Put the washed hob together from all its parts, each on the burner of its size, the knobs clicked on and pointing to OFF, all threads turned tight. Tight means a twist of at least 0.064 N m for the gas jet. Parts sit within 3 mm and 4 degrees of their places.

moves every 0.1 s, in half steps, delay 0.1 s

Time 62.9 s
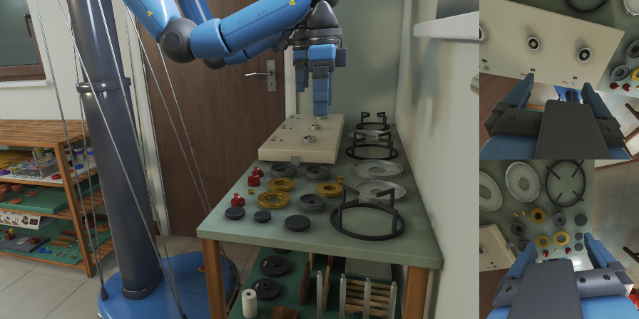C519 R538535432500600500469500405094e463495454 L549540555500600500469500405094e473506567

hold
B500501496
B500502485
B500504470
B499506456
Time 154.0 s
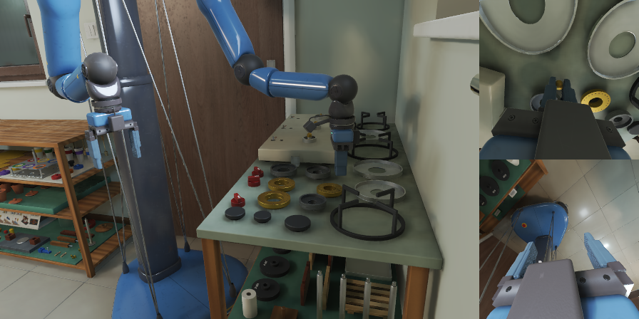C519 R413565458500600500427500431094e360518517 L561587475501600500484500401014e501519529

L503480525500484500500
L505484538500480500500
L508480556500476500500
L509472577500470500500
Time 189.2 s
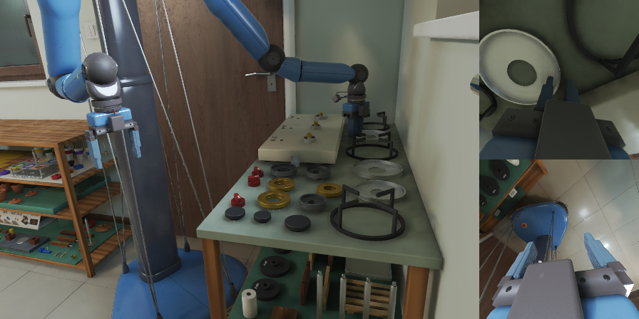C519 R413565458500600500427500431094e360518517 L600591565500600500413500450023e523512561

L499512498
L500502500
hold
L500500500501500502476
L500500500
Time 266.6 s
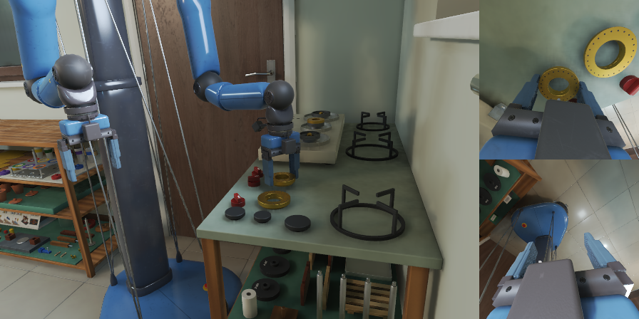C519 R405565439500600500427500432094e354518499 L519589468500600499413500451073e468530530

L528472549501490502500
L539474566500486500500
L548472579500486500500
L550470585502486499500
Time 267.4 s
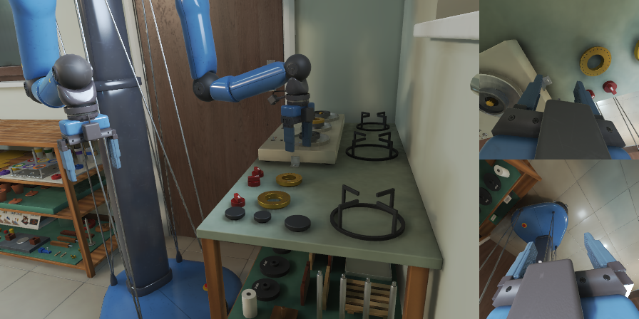C519 R405565439500600500427500432094e354518499 L535576496500600500422500438063e467530535

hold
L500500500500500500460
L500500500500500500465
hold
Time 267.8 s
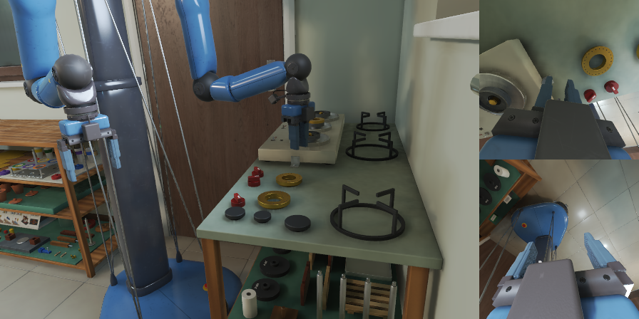C519 R405565439500600500427500432094e354518499 L535575496500600500422500438020e467530535

hold
L495502489500498500500
L487506475500494500540
L477512455500490500540
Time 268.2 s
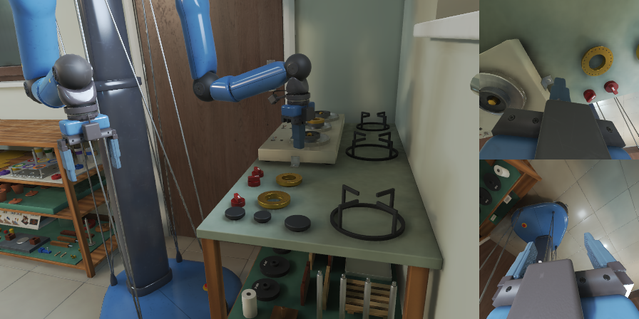C519 R405565439500600500427500432094e354518499 L535576495500600500422500437000e467530535

L467516438500484500540
L463518433500482500540
L467518438500484500540
L476518453498488501540
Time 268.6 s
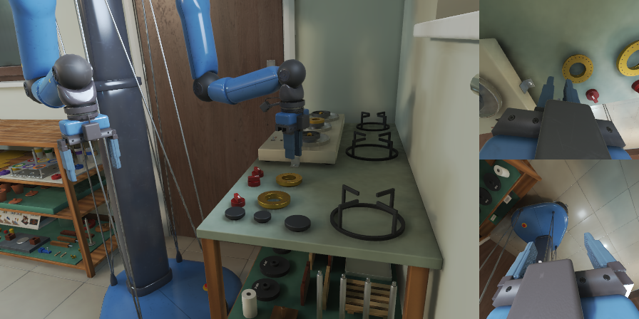C519 R405565439500600500427500432094e353518499 L527580481500600501430501428036e468530533

L485518469498494501540
L491518484498498501529
L494516492
hold
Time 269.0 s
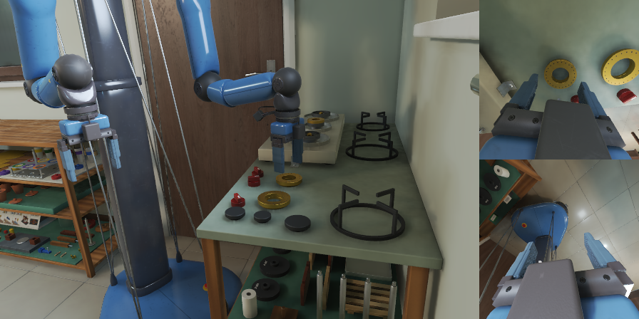C519 R405565439500600500427500432094e354518499 L524583475500600500433500425086e468530532

L500502500
hold
hold
L500510500
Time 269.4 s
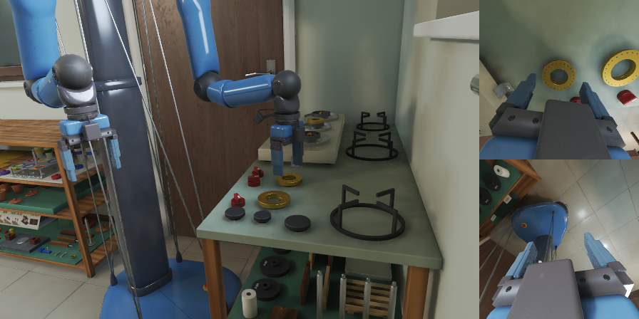C519 R405565439500600500427500432094e354518499 L524584474500600500433500425087e468530532

L500520500
L500528500
L500532500
L500528500
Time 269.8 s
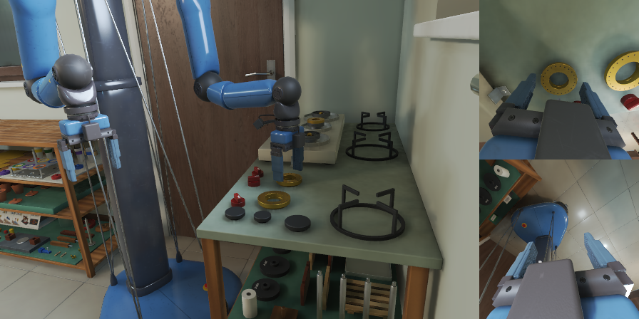C519 R405565439500600500427500432094e354518499 L524590474500600500433500425087e468530532

L500520500
L500512500
hold
hold
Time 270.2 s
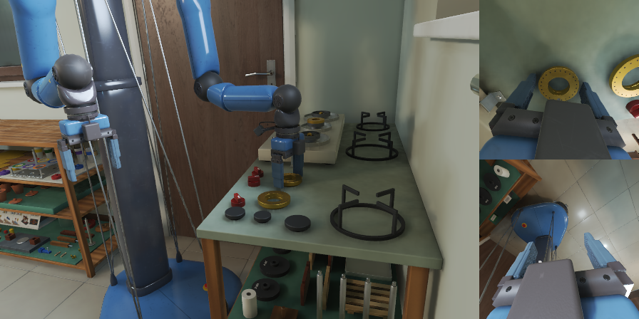C519 R405565439500600500427500432094e354518499 L524593474500600500433500425087e469530531

L500498500500500500460
L500500500500500500460
L500500500500500500460
L500500500500500500460
L500500500500500500490
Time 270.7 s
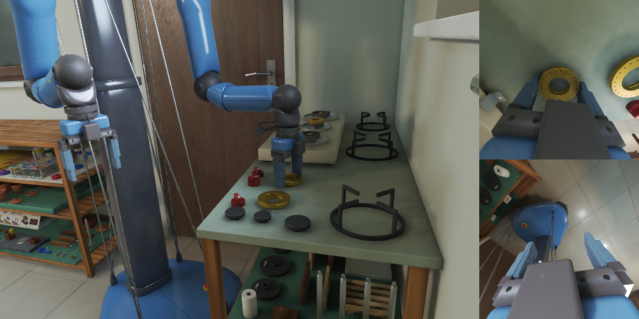C519 R405565439500600500427500432094e354518499 L524594474500600500433500425073e469530531

L500500500500500500490
L500498500500500500490
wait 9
L502486506
L508472514
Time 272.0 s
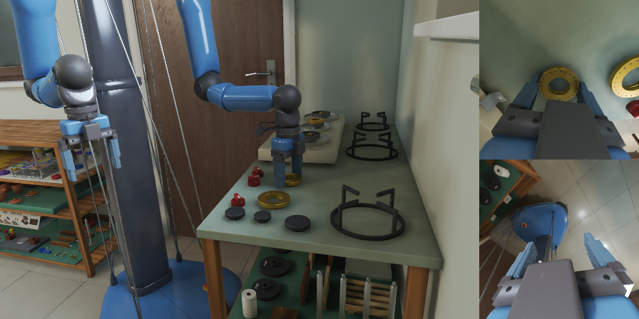C519 R405565439500600500427500432094e354518499 L524592475500600500433500425073e468530532

L520460535
L533452558
L542448574
L545450581
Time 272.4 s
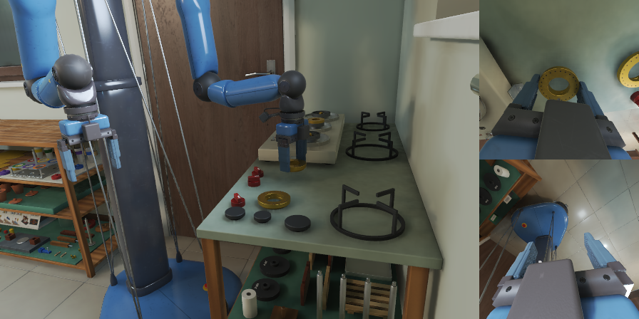C519 R405565439500600500427500432094e354518499 L530584484500600499433499425073e468530533

L546450583
L546450583
L547450585
L547450585
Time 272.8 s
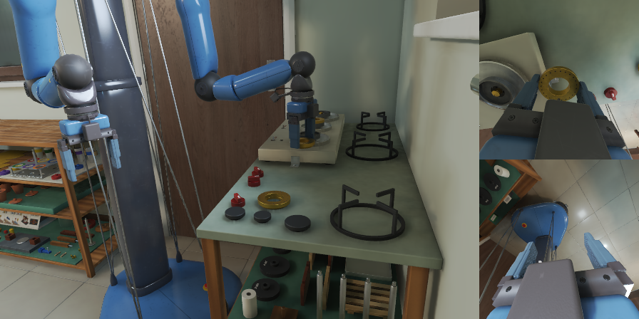C519 R405565439500600500427500432094e354518499 L540573502500600499433499425073e468530535

L548456582
L545462578
L540474572
L534486560
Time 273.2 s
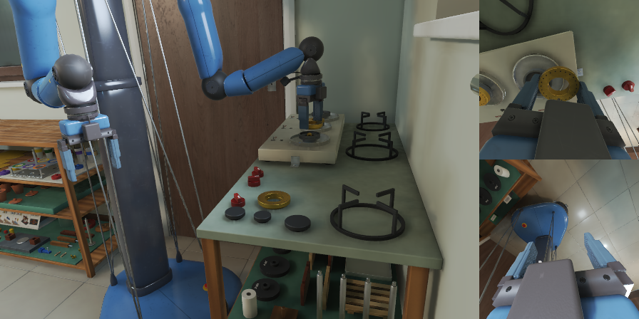C519 R405565439500600500427500432094e354518499 L550564520500600499433499425073e474529535

L524500542
L515510527
L508512514
L504510505
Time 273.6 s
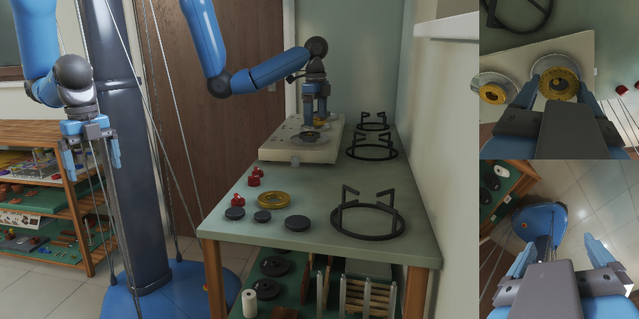C519 R405565439500600500427500432094e354518499 L554565528500600500433500425073e478529536

hold
hold
hold
L494504505
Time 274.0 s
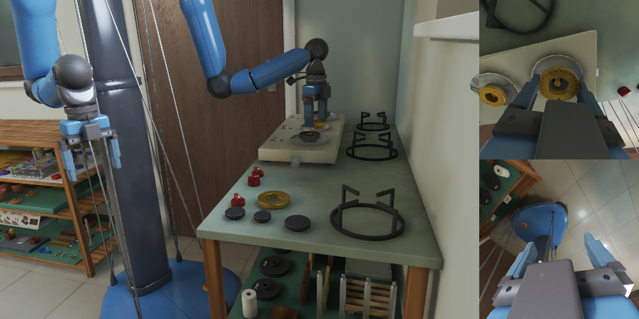C519 R405565439500600500427500432094e354518499 L555566529500600500433500425073e478529536

L488512511
L482518516
L479518518
L485516513
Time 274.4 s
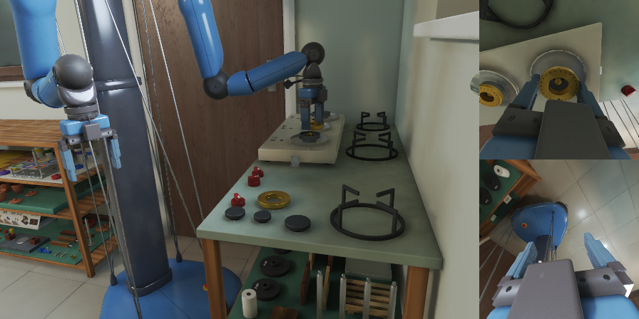C519 R405565439500600500427500432094e354518499 L552570531500600500433500425073e475529537

L492512506
L497510502
L498512501
L500512500
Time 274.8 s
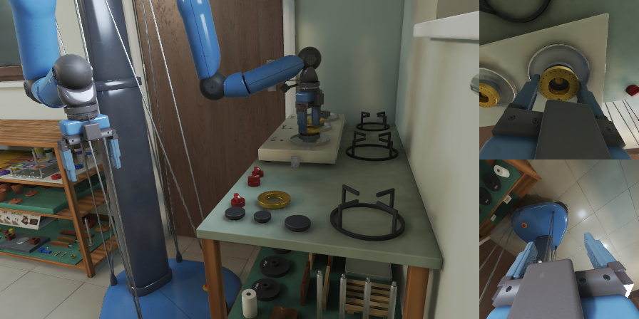C519 R405565439500600500427500432094e354518499 L550573533500600500433500425073e472530537

L500508500
L500504500
hold
hold
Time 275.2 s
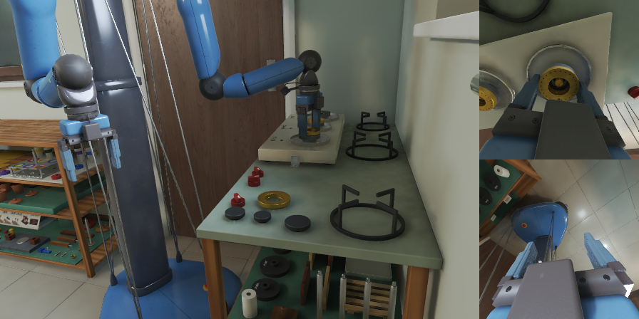C519 R405565439500600500427500432094e354518499 L550575533500600500433500425073e472530537

hold
L499500498
L499506498500500500510
hold
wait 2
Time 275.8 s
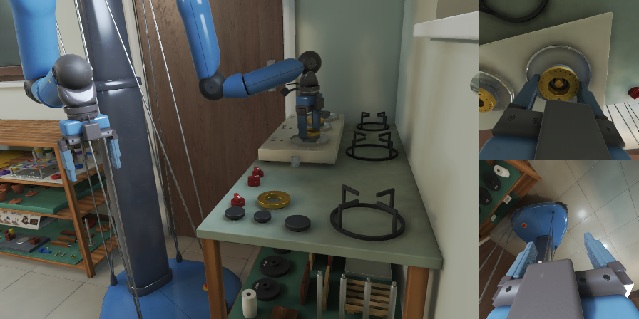C519 R405565439500600500427500432094e354518499 L550576533500600500433500425074e472530537

hold
hold
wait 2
L499486498
L496472495500500500511
